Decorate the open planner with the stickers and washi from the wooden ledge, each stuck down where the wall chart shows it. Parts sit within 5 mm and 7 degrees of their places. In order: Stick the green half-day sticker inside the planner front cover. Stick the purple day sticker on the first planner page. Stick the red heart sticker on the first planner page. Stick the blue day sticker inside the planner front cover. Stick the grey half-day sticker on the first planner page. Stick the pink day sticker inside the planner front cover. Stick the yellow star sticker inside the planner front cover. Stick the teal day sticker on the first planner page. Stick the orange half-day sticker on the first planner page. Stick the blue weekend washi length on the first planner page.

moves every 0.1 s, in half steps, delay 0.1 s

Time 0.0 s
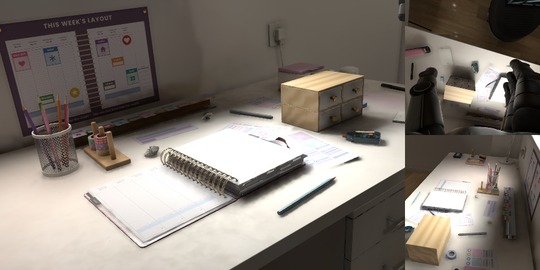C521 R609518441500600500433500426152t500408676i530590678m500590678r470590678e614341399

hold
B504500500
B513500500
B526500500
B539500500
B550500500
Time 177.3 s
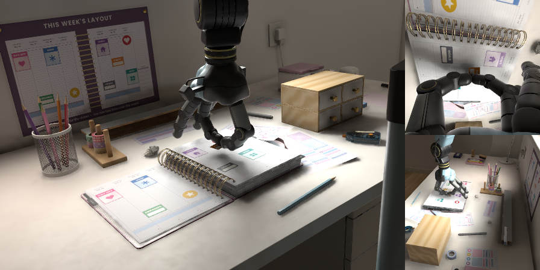C521 R504579439494600507434491575000t500487658i530610668m500507659r470611668e505399469

R503510501500520500500
R504512502500526500500
R501510502500524500500
R501510502500516500500i500504497m500500501r500503497
R500508500t500499500i500511492m500503501r500510493
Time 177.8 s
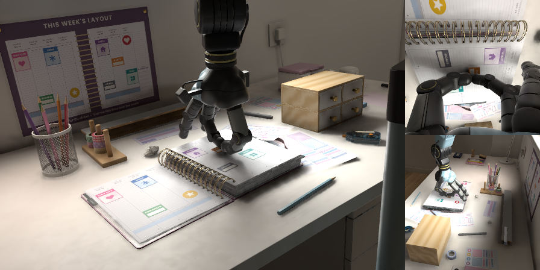C521 R505581439496600507448491585000t500487658i530610668m500507659r470611668e508402470

R498506501i500513490m500505501r500513489
R498502501497500499500i500511491r500511491
R499502503492500495500
R499502503488500493500
R497500502490500495500
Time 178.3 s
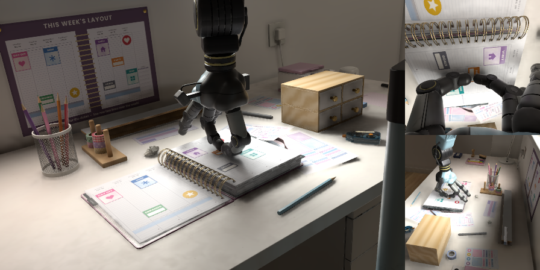C521 R504582439498600504449495586003t500486658i530624657m500512660r470620661e505402469

R498498501493500497500
hold
hold
hold
R502500499
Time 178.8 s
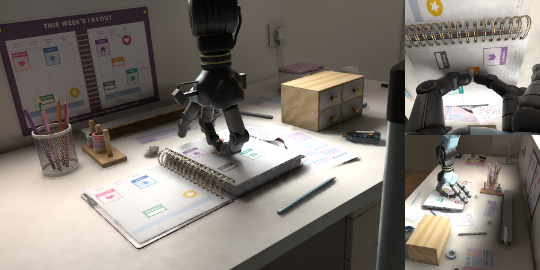C521 R504582439500600500449500586003t500486658i530624657m500512660r470620661e503401468

R504500500500502500500
R504502500499504498500
R502504499496502498500
R499506498
R498508501
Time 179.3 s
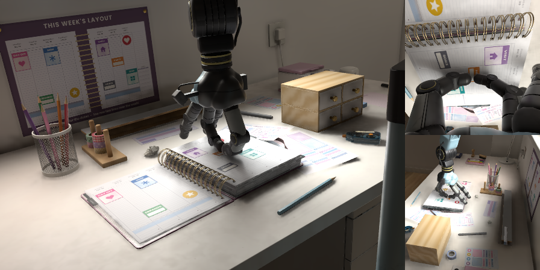C521 R505583439501600498451502587003t500486658i530624657m500512660r470620661e502401468

R500506500
hold
hold
Rt500496501m500505502
Rt500492501m500509501
Rt500491501m500510502
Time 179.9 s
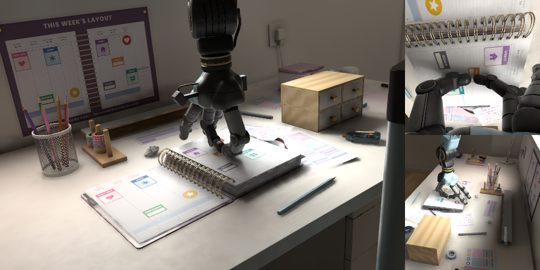C521 R505583439501600498451502587006t500484657i530624657m500513659r470620661e502402468

Rt500491501m500510502
R501502497
Rm500506502
Rm500505503
R501502497t500503500i500500501m500500501
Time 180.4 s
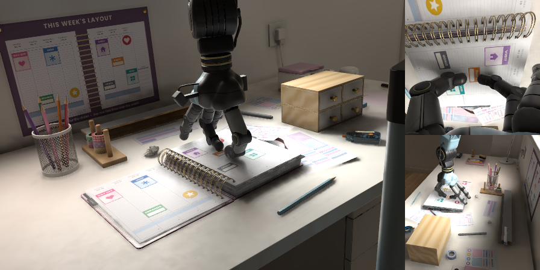C521 R505583439501600498451502587021t500476657i530624657m500520659r470620661e503402468

R502502496t500506499i500497503m500495499r500501499
R501504494t500509498i500493506m500491497r500497503
R501504494i500493506m500491496r500493505
Ri500492506r500491507
R502496496500500500500t500496502i500505495m500505503r500505496
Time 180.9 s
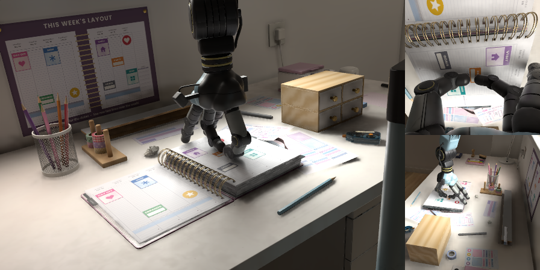C521 R505583439501600499451501587004t500484656i530618663m500512656r470620661e503402468

R502490496503500501500i500507494r500504496
R501488497r500504496
Rr500504496
R500498500t500499500r500503497
Rr500503497
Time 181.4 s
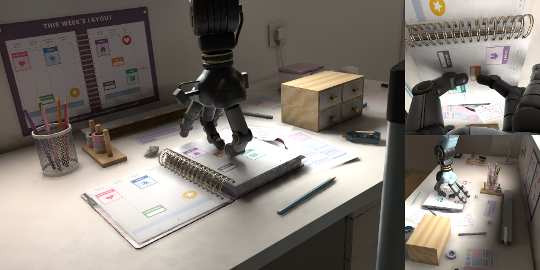C521 R505582438500600500451500587015t500479658i530625657m500518660r470619662e503401468

Rr500503497
Rr500503497
Rr500503497
R496500505501500502500
R491500515505500504500r500503497
R486500523508500505500r500504497
R485500524509500504500
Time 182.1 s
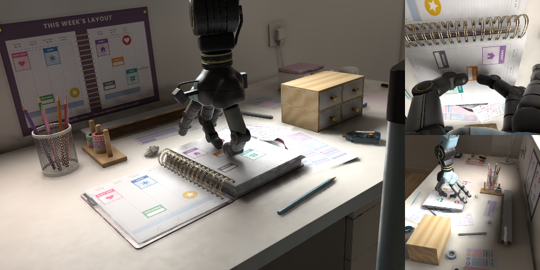C521 R504582441498600503451497587016t500479658i530625657m500518660r470617664e505401469

R487502518507500503500
R493510507504500502500r500505496
R498512501r500505496
Rr500504496
R498504501
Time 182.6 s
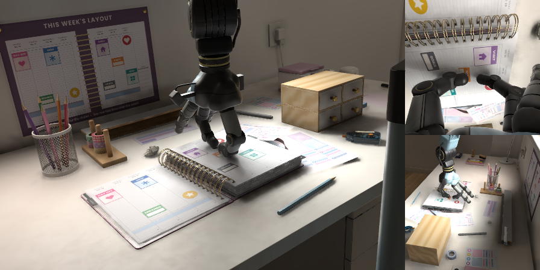C521 R502583443497600506451493587015t500480657i530625657m500518660r470623659e505402469

Rr500503497
Rr500503497
Rt500499502
hold
R500500512
R503492531501498502500r500503497
R506486558500494500500t500500501m500499500r500504496
